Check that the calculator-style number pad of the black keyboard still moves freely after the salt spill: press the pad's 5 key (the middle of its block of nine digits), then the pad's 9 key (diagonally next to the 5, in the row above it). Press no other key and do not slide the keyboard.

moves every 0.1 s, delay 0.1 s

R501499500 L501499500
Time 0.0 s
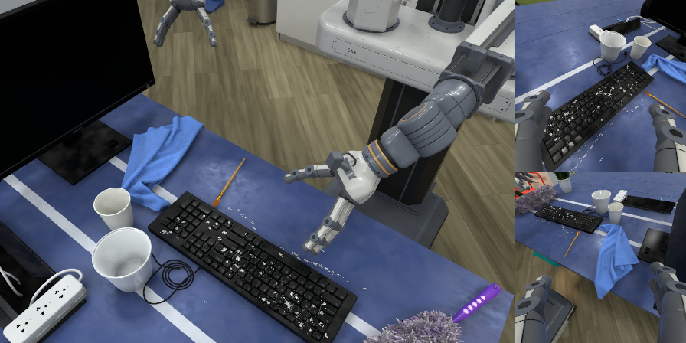C547 R451633489495566425401505511126t500425646i512574647m488574647e479591528 L519639355427568488479496598126t500575645i512426647m488426647e581596381

R502499495 L501499500
R504499487499501499500
R506500476
R508502467499502498500
R511503458498502498500
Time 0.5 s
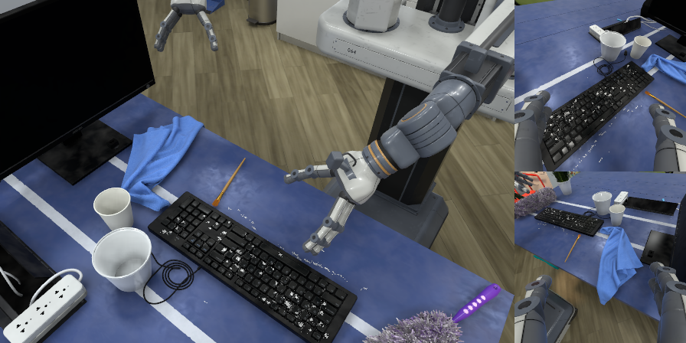C547 R453634482495565424401506512126t500425646i512574647m488574647e480592524 L520639354428568488479496598126t500575645i512426647m488426647e580596381

R513504452498502498500
R514505448498502498500
R514506445498503497500
R514508443498503497500
R514509443498502497500
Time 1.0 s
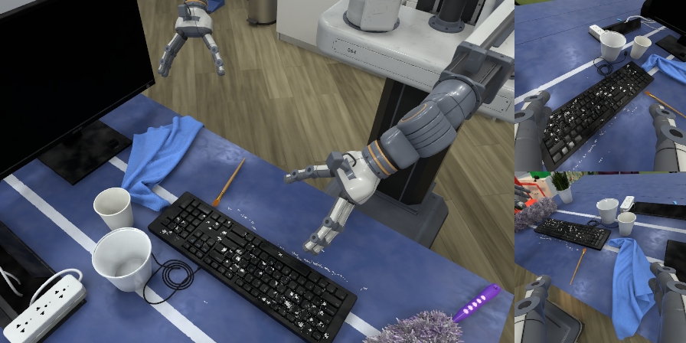C547 R459637457495563423402511515126t500425646i512574647m488574647e487595506 L520639354428568488479496598126t500575645i512426647m488426647e580596381

R513511444497502498500
R513513444497502498500
R514515445498502498500
R514517445498502498500
R513520447498503498500
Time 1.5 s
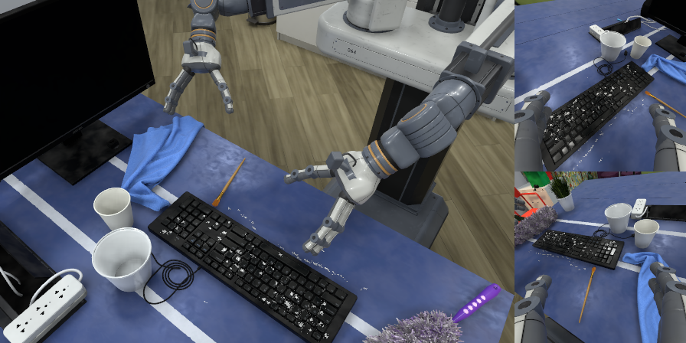C547 R467645425495561421403516518126t500425646i512574647m488574647e494603480 L520639354428568488479496598126t500575645i512426647m488426647e580596381

R513523447498502498500
R512524451498502498500
R510526455
R508525462499502499500
R506523468499501499500
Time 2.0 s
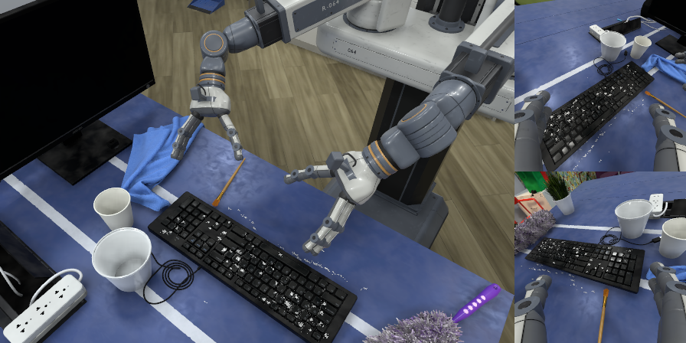C547 R472658401495559419404520521126t500425646i512574647m488574647e497614462 L520639354428568488479496598126t500575645i512426647m488426647e580596381

R504519476
R503515482
R502509489
hold
hold
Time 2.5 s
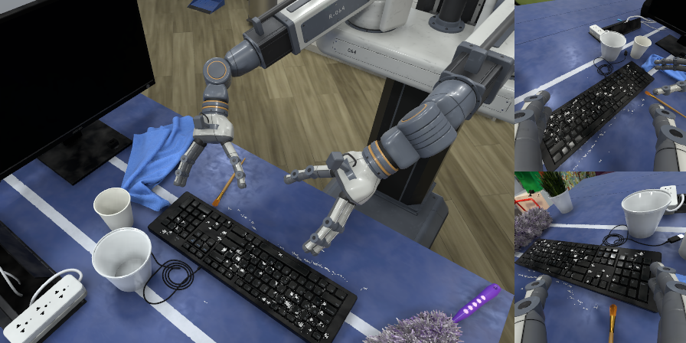C547 R474665393495559419405521521126t500425646i512574647m488574647e497620455 L520639354428568488479496598126t500575645i512426647m488426647e580596381

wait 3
R501498501
R501497501
hold
hold
R501499499
R503501493
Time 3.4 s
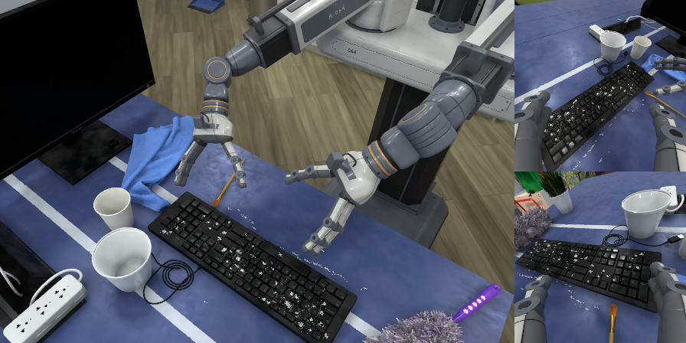C547 R474664393495559419404521521126t500425646i512574647m488574647e497620455 L520639354428568488479496598126t500575645i512426647m488426647e580596381

R506504486
R508508479
R509511476
R509512477
R507513481
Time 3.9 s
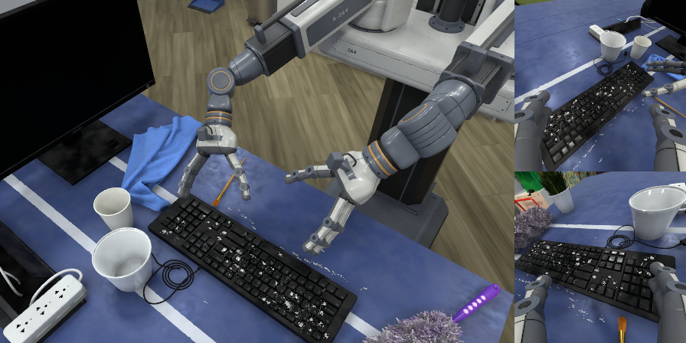C547 R477668384495559419404521521126t500425646i512574647m488574647e499624446 L520639354428568488479496598126t500575645i512426647m488426647e580596381

R505513488
R503513493
R502511497
R501509499
R501507501
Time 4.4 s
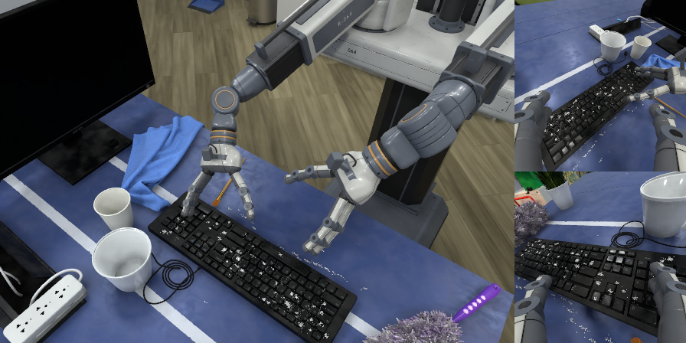C547 R478675379495559419404520521126t500425646i512574647m488574647e500629443 L520639354428568488479496598126t500575645i512426647m488426647e580596381

R500506501
R500504501
hold
hold
R501500500500501499500
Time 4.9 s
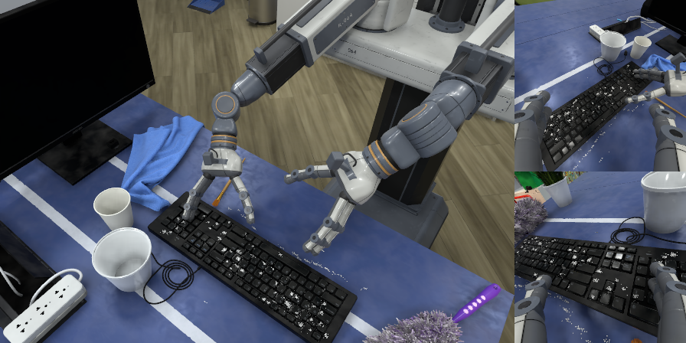C547 R478678379494559419404520521126t500425646i512574647m488573647e500631443 L520639354427568488479496598126t500575645i512426647m488426647e580596381

R501499500
R501495501
R500490501m500501500
R497488500
R493489499 L501498501
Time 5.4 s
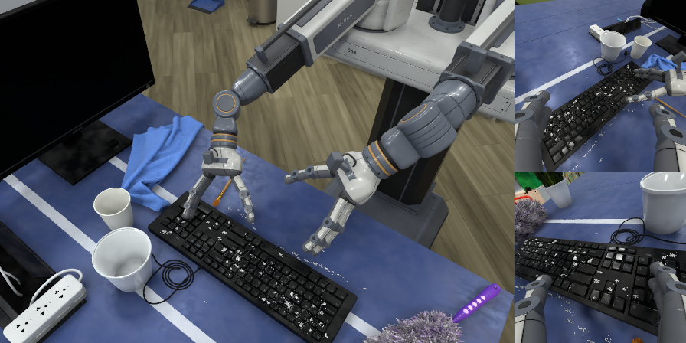C547 R479676379494559419405521522126t500425646i512574647m488574647e500630443 L520639354428568488479496598126t500575645i512426647m488426647e580596381

R488492498
R486496498m500499500
R488500498
R491503499
R495505500
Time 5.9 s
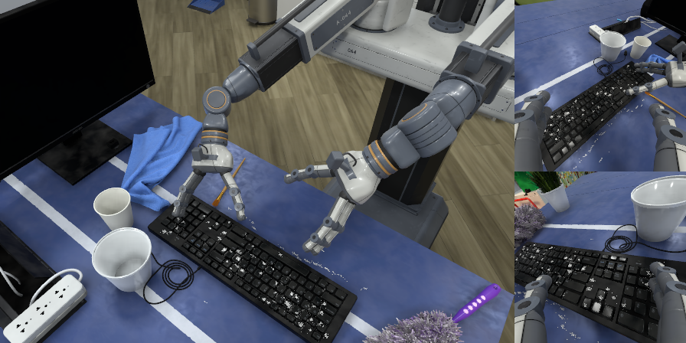C547 R473674378494559419405521522126t500425646i512574647m488574647e495628442 L520639354428568488479496598126t500575645i512426647m488426647e581596381

R499507500
R501508500
R501507500
R501504501
R501501501
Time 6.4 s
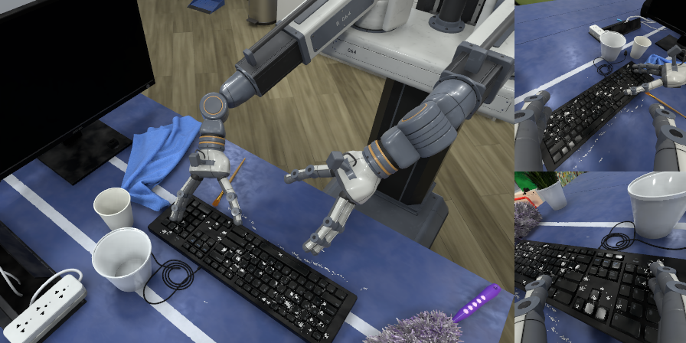C547 R472678378494559419405521522126t500425646i512574647m488573647e494631441 L520639354427568488479496598126t500575645i512426647m488426647e581596381

Rm500501500
hold
hold
hold
hold
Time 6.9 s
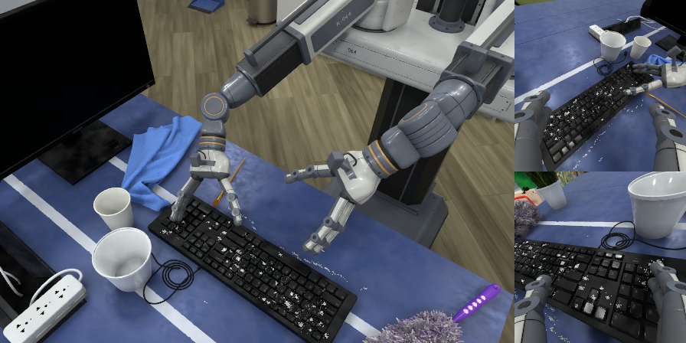C547 R472678378494559419404520522126t500425646i512574647m488573647e494631441 L520639354427568488479496598126t500575645i512426647m488426647e581596381

R500495500m500502499
R500488501
R501478504
R502472509
R502466517m500499500
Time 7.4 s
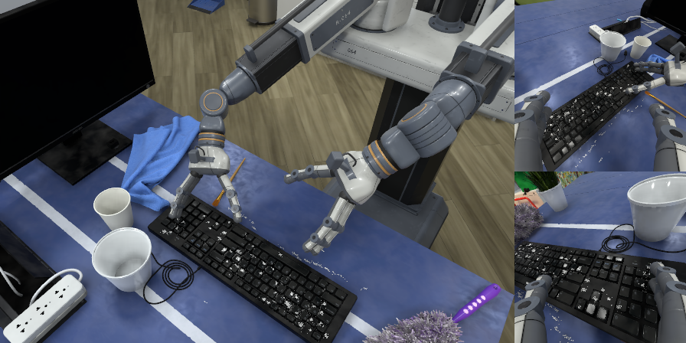C547 R472674378494559419405521522126t500425646i512574647m488575646e494628442 L520639354428568488479496598126t500575645i512426647m488426647e581596381

R502463526
R502462533
R503464536
R503469533
R503474528
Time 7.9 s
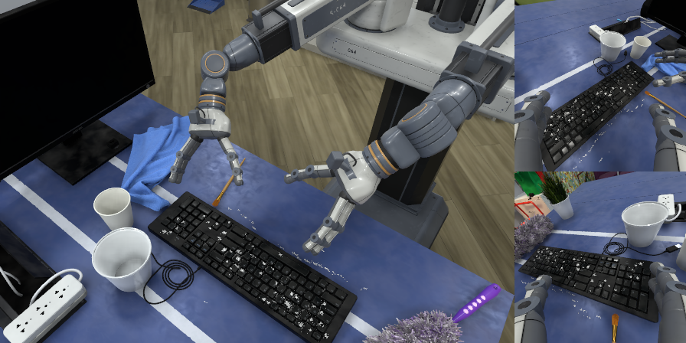C547 R473655393494559419405521522126t500425646i512574647m488574646e497611457 L520639354427568488479496598126t500575645i512426647m488426647e581596381

R502480519
R501486512
R501492506
hold
hold
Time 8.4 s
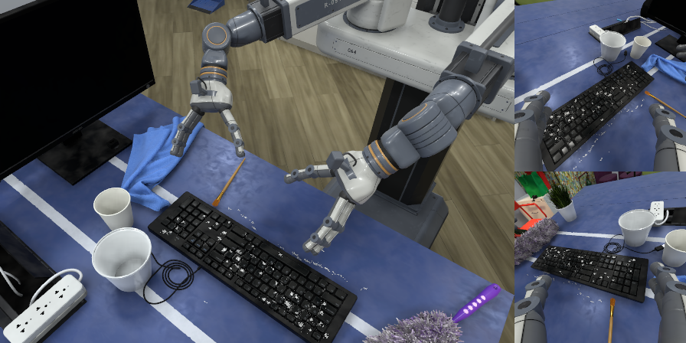C547 R473648400494559419405521522126t500425646i512574647m488574646e498606461 L520639354427568488479496598126t500575645i512426647m488426647e581596381

hold
hold
hold
hold
hold
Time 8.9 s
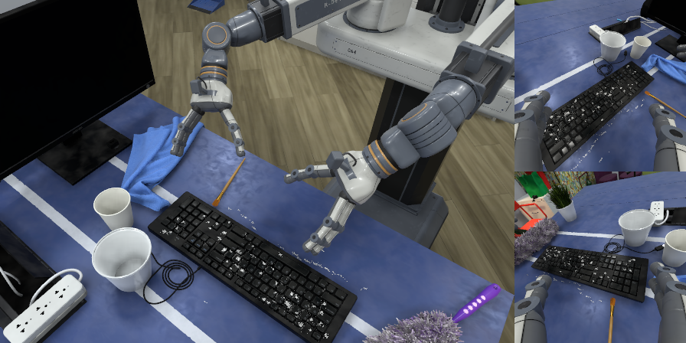C547 R473648400494559419405521522126t500425646i512574647m488574646e498606461 L520639355427568488479496598126t500575645i512426647m488426647e581596381

hold
hold
hold
hold
hold
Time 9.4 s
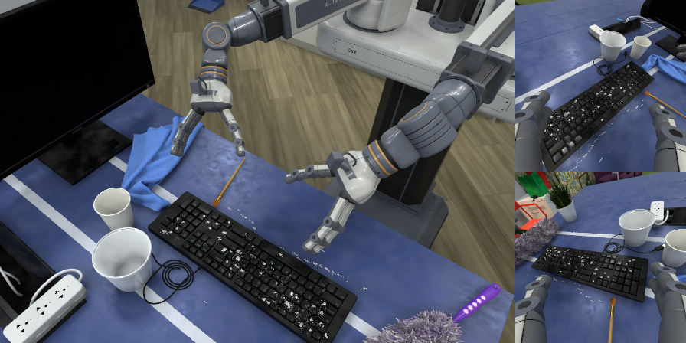C547 R473648400494559419405521522126t500425646i512574647m488574646e498606461 L520639354427568488479496598126t500575645i512426647m488426647e581596381

done
